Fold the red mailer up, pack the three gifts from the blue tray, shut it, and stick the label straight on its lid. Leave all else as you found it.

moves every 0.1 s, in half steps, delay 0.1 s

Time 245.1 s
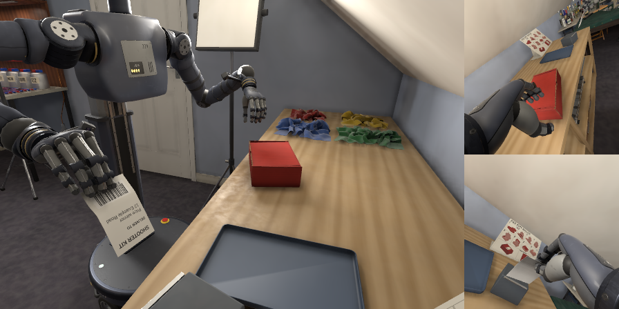C523 R454551347568563461554422469000t515538624i521549625m504552625r488547621l472549609e339500371 L515567502493596473463523590062t515492625i521415625m504414625r487414622l472412609e462562587

R589506619498480494500 L518498495507502500500
R582504616498482494500e561568480 L517496496507502500500
R580502613497482492500e570566481 L515496497509500499500
R578502607497482492500 L515496497509500499500
R574506604498482494500 L517498496507500500500
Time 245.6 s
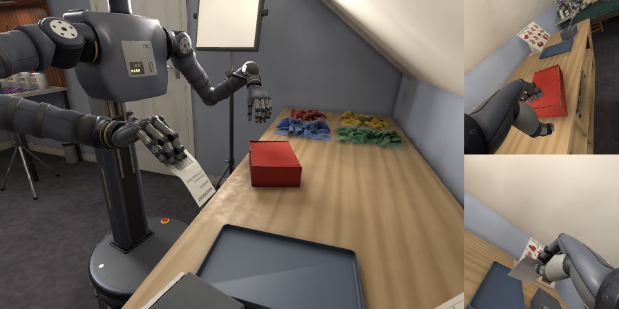C523 R476552378577557472554418480000t515538624i521549625m504551624r488547621l472549609e356518367 L520566501493598481464516592062t515492625i521415625m504414625r487414622l472412609e470559586

R572506601499484496500 L517496496507502500500
R569504598499486496500 L517496496507502500500
R566502593498486494500e583556511 L517496496507500500500
R562504591498486494500e581548515 L517496496507500500500
R559504586499486496500e578544519 L514496495508502497500
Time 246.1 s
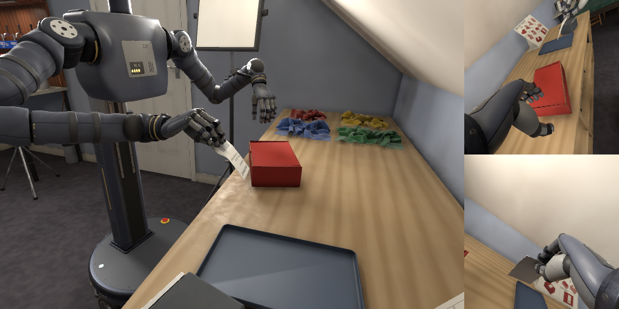C523 R495553404583553482552415488000t515538624i521549625m504551624r488547621l472549609e377535369 L524565500493599487465509593062t515492625i521415625m504414625r487414622l472412609e477557584

R557504582499486496500e575542524 L517496496508502497500
R554504579499488496500e571538526 L517498496507502500500
R552506576499488496500e569532530 L517496496507500500500
R550506573499490496500e565528531 L514496495509500499500
R547504569501490497500 L514496495509502499500
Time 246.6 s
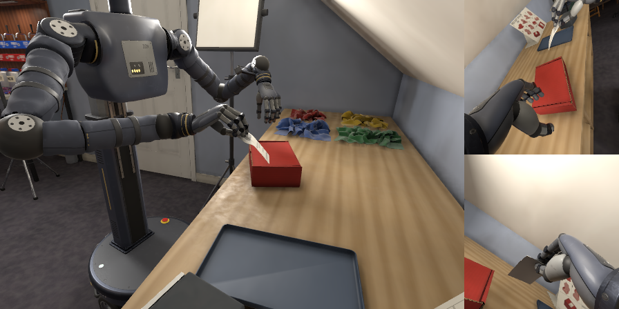C523 R509555426586550490550413494000t515538624i521549625m504551624r488547621l472549609e396544376 L529564499494600495466503594062t515492625i521415625m504414625r487414622l472412609e484554581

R542504565499490498500 L517496496507502500500
R540504562499492498500 L517496496506502498500
R538504559501494497500e550518534 L515496497508502497500
R534504557501494497500e547514533 L515496497509502499500
R531504552501494497500e540512531 L517498496507502500500
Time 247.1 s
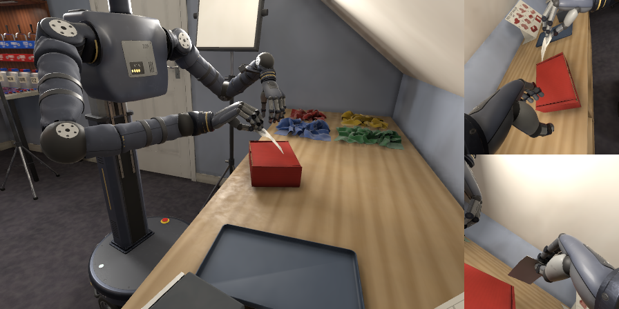C523 R521556444588548497548412498000t515538624i521549625m504551624r488547621l472549609e410550386 L533563499495600503468495595062t515492625i521415625m504414625r487414622l472412609e489552578

R528506548e536510531 L515498494507502500500
R525506544500496500500 L515496494509502499500
R522504543499496498500 L517496496508500497500
R519504538 L515496497506502498500
R518504536 L514496495507502500500
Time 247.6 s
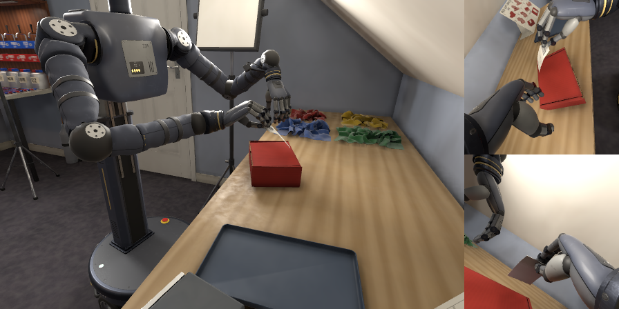C523 R527557454588547499547412500000t515538624i521549625m504551624r488547621l472549609e419553394 L537563498496599510470490595062t515492625i521415625m504414625r487414622l472412609e494549574

R514506531
R512506528 L503500498502500499500
R509506523e516502516
R506504520
R503502512
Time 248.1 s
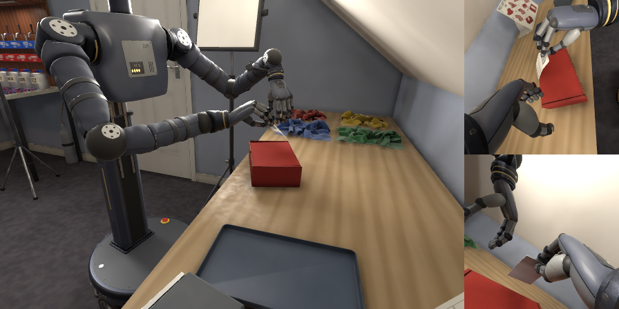C523 R530558462588547499547412500000t515538624i521549625m504551624r488547621l472549609e423554400 L538563498496599512470488595062t515492625i521415625m504414625r487414622l472412609e496549572

hold
hold
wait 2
L497500499
hold
hold
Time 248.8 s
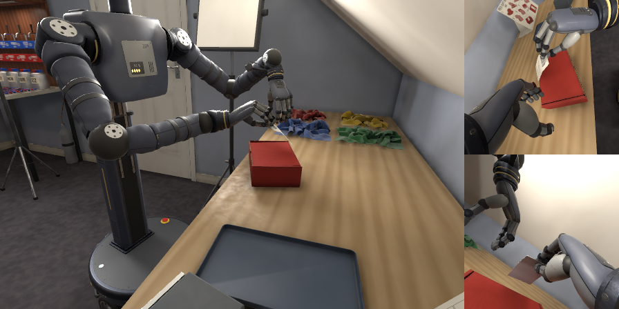C523 R530559462588547499547412500000t515538624i521549625m504551624r488547621l472549609e423555401 L538563498496599512470488595062t515492625i521415625m504414625r487414622l472412609e496549573

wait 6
R499520498510504500500 L500504493
R496540498519506499500 L499506484
R497538499514504500500 L499508481
R499524498 L501508480
R500516500 L502508482
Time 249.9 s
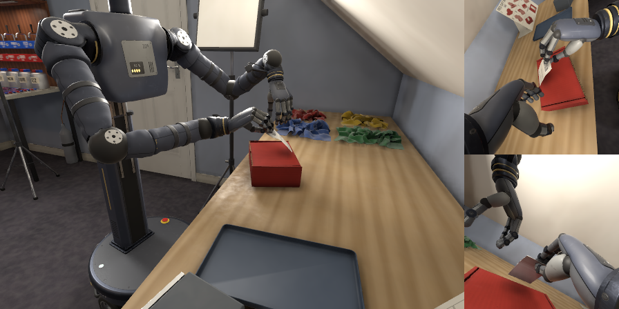C523 R529565462588547501547412491000t515538624i521549625m504551624r488547621l472549609e421559404 L538564494496599512470488595062t515492625i521415625m504414625r487414622l472412609e496550570

R498516501 L499508481
R493520500e497502499 L499508481
R484524499 L499508481
R479526497 L500508483
R476528500 L499508481
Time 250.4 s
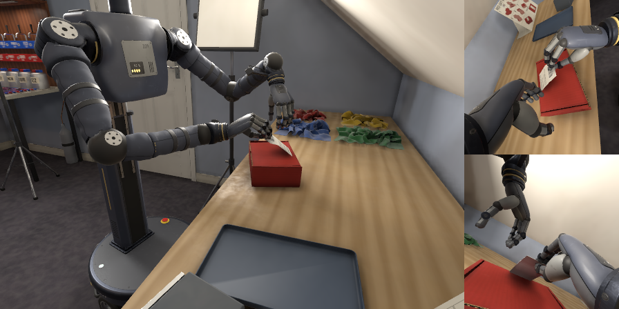C523 R527570462588547501547412491000t515538624i521549625m504551624r488547621l472549609e419560404 L538566490496599512470488595062t515492625i521415625m504414625r487414622l472412609e497551566

R479528502 L499508481
R484528501 L501508480
R486530500 L501508480
R490528500 L500508483
R494518499 L500504490
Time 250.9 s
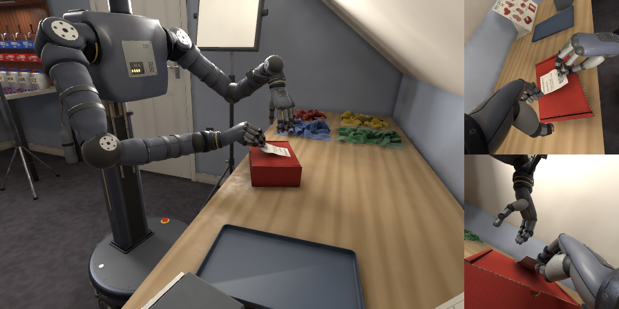C523 R523578462588547501547412491000t515538624i521549625m504551624r488547621l472549609e415563405 L538569484496599512470488595062t515492625i521415625m504414625r487414622l472412609e498552562

hold
hold
hold
L497512475
L495526450500502500500
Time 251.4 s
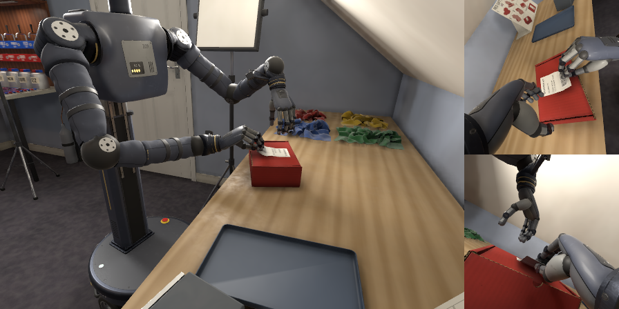C523 R522580462588547501547412491000t515538624i521549625m504551624r488547621l472549609e415563405 L539569483496599512470488594062t515492625i521415625m504414625r487414622l472412609e498553560

L492532442
L495530450
L498526465
L498522479
L498520489
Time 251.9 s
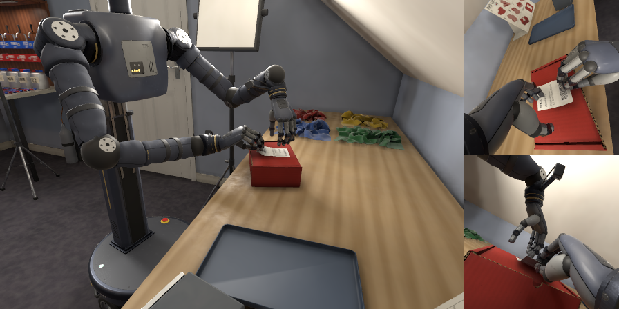C523 R522580462588547501547412491000t515538624i521549625m504551624r488547621l472549609e415563405 L538577471496599512471487595062t515492625i521415625m504414625r487414622l472412609e498555552

L498520497
L500518500
L500516500
L500514500
L498512501
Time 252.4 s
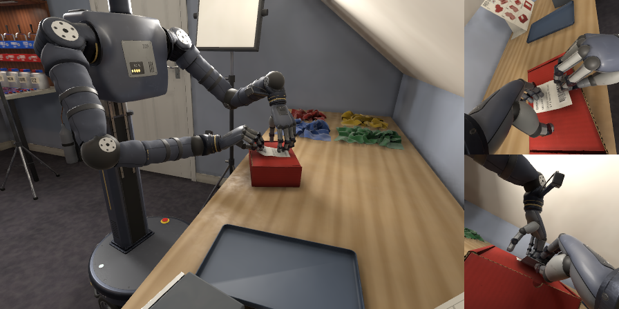C523 R522579462588547501547412491000t515538624i521549625m504551624r488547621l472549609e415563405 L538581470497599511471488595062t515492625i521415625m504415625r487414622l472412609e496557552

hold
hold
Lm500499501
hold
Rt501504499i500496498m500498499 Li499498500
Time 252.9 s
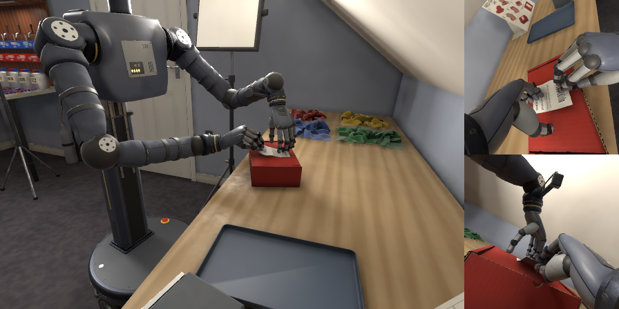C523 R522579462588547501547412491000t515538624i521549625m504551624r488547621l472549609e415563405 L537582470497599511470489595062t515492625i521416625m504415625r487414622l472412609e496557552

Rt500501500i500499500m500499500
Rt500499500i500501500m500501500r500501500l500501500 Lm500498501
R500500500t500498500i500502500m500502500r500503500l500503500
Rt500497500i500504500m500504500r500504500l500504500 Li500498500
Rt500496500i500505500m500505500r500505500l500505500
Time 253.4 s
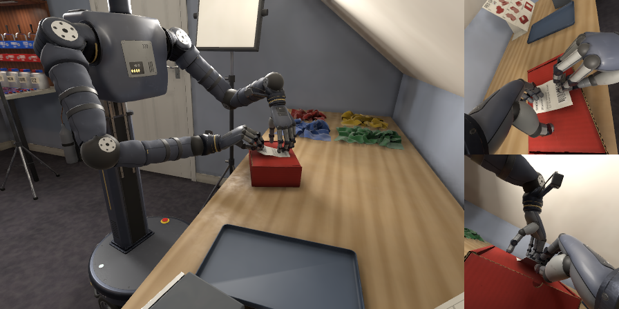C523 R522579462588547501547412491000t515536624i521548625m504553624r488549621l472551609e415563405 L537581470497599511471489595062t515492625i521415625m504415625r487414622l472412609e496557552

Rt501495500i500515500m500506501r500511501l500509500
Rt501495500i500509500m500505501
Rt501496500i501509499m500504501r500508501l500506500 Li500497501m501498502
Rt501497500l500505500 Lm501497502
hold
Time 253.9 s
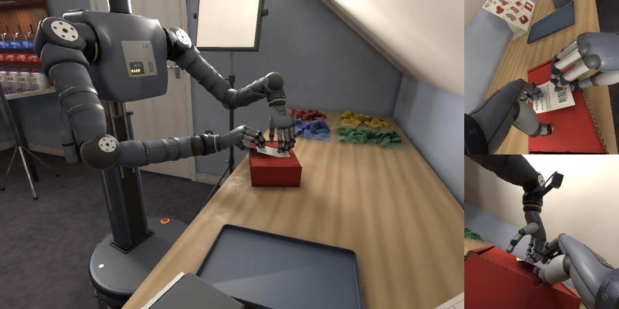C523 R522579462588547501547412491016t515529624i521559625m504560625r488561622l472561609e415563405 L537581470497599510470489595062t515492625i521414626m504415625r487414622l472412609e496557552

Li501498500
Lm500497501
Rt501500500 Li501499499
Rt501501500 Li500499499
Li500500499
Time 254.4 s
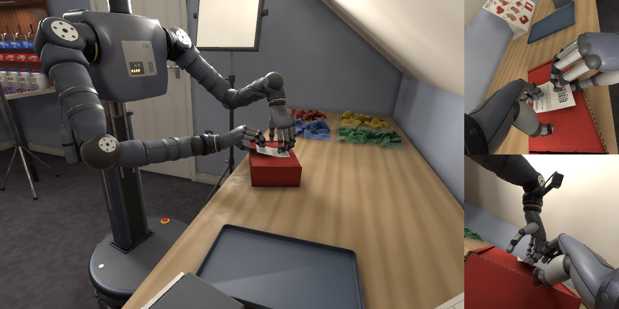C523 R522579462588547501547412491018t515528624i521561625m504561625r488562622l472564609e415563405 L537581470497599510470489595063t515492625i522413626m504415626r487414622l472412609e496557552

R496500501 Li499501500m500496501
R490500500t500501500
R486498500e494498492
R481496501t500502500e493498490 L499510503i500501500m499495501
R478494500
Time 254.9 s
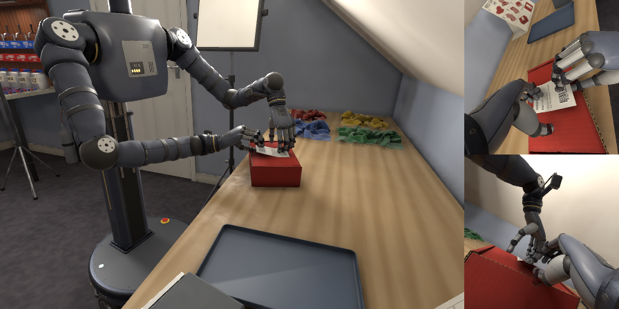C523 R520579462588547501547412491017t515529624i521561625m504561625r488562622l472564609e414563404 L537581470497599510471489595062t515492625i521414625m505416625r487414622l472412609e496557552

R477496499t500502500
R477496499t499502500
R473492499 Lm499495501
R464488500
R454486500t500501500
